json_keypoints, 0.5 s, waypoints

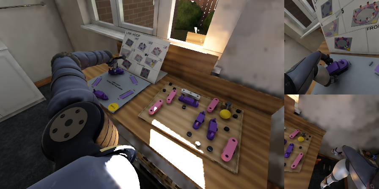R 500 -97 1061, 0 0 -100, 100 0 0, 96, tips 15 -12 123, 21 106 124, 4 106 125, -13 107 122, -28 104 102. L 383 860 777, 8 11 -99, -48 -87 -14, 33, tips 14 -21 124, 23 -69 125, 6 -69 125, -10 -42 56, -22 -42 51. Head 56 43. Camera 97 69 1280, 41 60 -69, 83 -56 0
{"right": {"points": [500.0, -96.7, 1181.0, 441.9, -96.7, 1061.1, 557.9, -96.8, 1061.0], "thumb": [14.9, -12.0, 123.1], "index": [21.1, 105.6, 124.2], "middle": [3.9, 106.3, 125.3], "ring": [-12.5, 106.7, 121.6], "little": [-28.1, 104.4, 102.2]}, "left": {"points": [373.3, 846.5, 895.4, 370.5, 837.1, 772.9, 396.0, 883.3, 780.3], "thumb": [14.4, -20.6, 124.3], "index": [23.4, -68.9, 125.4], "middle": [6.0, -69.0, 125.2], "ring": [-10.4, -42.3, 55.8], "little": [-22.0, -41.7, 50.7]}, "head": [0.974, 0.754]}

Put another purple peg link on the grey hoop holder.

{"right": {"points": [500.1, -97.0, 1181.0, 441.9, -96.9, 1061.1, 557.9, -97.1, 1060.9]}, "left": {"points": [374.1, 847.7, 888.0, 377.0, 844.4, 766.5, 395.4, 877.8, 772.2], "thumb": [15.7, -35.6, 121.4], "index": [22.6, -61.0, 123.5], "middle": [5.5, -61.0, 122.3], "ring": [-10.7, -42.5, 55.7], "little": [-21.3, -40.9, 51.1]}, "head": [0.971, 0.755]}
